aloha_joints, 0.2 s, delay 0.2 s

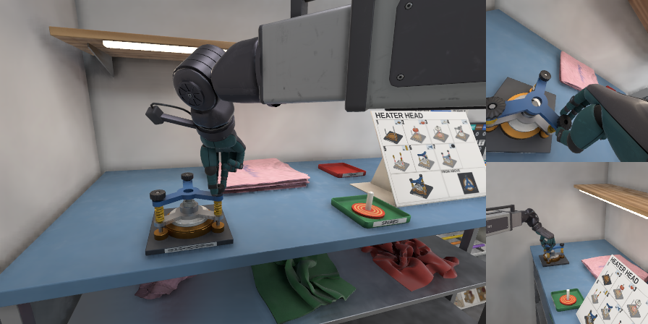R joints -49 86 65 -35 -74 74, 513 390 117, -1 0 -100, 95 -32 -1, 20, tips 15 29 122, 24 64 122, 6 64 123, -8 28 68, -17 30 59. Torso joints 715. Base. Camera 68 422 291, 95 -18 -26, -18 -98 2
[-0.857, 1.503, 0.065, -0.613, -1.294, 1.291, 0.22, 0.015, 0.029, 0.122, 0.024, 0.064, 0.122, 0.006, 0.064, 0.123, -0.008, 0.028, 0.068, -0.017, 0.030, 0.059, 0.715, 0.000, 0.000, 0.000]

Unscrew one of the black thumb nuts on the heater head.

[-0.695, 1.496, 0.015, -0.092, -0.862, 0.157, 0.06, 0.015, 0.046, 0.116, 0.022, 0.058, 0.121, 0.005, 0.055, 0.119, -0.008, 0.028, 0.064, -0.017, 0.031, 0.057, 0.715, 0.000, 0.000, 0.000]
